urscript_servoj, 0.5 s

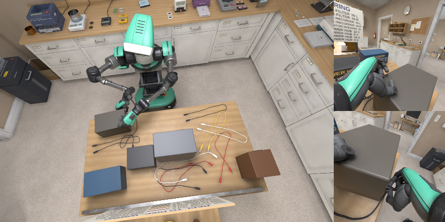R joints 132 39 -104 104 71 -109 152, 597 -209 32, 36 1 -93, 3 -100 0, 0, tips 13 36 106, 18 56 109, 6 45 63, -10 42 56, -22 41 51. L joints 107 1 -65 50 89 -34 33, 722 -199 149, -1 -80 -60, -91 25 -33, 14, tips 22 -27 105, 17 -69 108, 6 -43 74, -10 -40 66, -21 -40 59. Torso joints 99. Base. Camera 1130 144 1110, -43 0 -90, 10 99 -5
servoj([2.2964, 0.6821, -1.8193, 1.8080, 1.2413, -1.9068, 2.6510]) # right
rq_move(255) # right
set_thumb([0.013, 0.036, 0.106]) # right
set_index([0.018, 0.056, 0.109]) # right
set_middle([0.006, 0.045, 0.063]) # right
set_ring([-0.010, 0.042, 0.056]) # right
set_little([-0.022, 0.041, 0.051]) # right
servoj([1.8614, 0.0188, -1.1429, 0.8769, 1.5479, -0.5987, 0.5706]) # left
rq_move(218) # left
set_thumb([0.022, -0.027, 0.105]) # left
set_index([0.017, -0.069, 0.108]) # left
set_middle([0.006, -0.043, 0.074]) # left
set_ring([-0.010, -0.040, 0.066]) # left
set_little([-0.021, -0.040, 0.059]) # left
set_torso([0.099])
set_base([0.000, 0.000, 0.0000])

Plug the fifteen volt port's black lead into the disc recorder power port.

servoj([2.3061, 0.7167, -1.8119, 1.8575, 1.2302, -1.8965, 2.6259]) # right
rq_move(247) # right
set_thumb([0.013, 0.033, 0.106]) # right
set_index([0.019, 0.058, 0.110]) # right
set_ring([-0.010, 0.041, 0.056]) # right
set_little([-0.021, 0.041, 0.052]) # right
servoj([1.8830, 0.0713, -1.1581, 0.9679, 1.4893, -0.6092, 0.6712]) # left
rq_move(189) # left
set_thumb([0.017, -0.016, 0.106]) # left
set_ring([-0.010, -0.040, 0.067]) # left
set_base([0.001, 0.000, 0.0011])
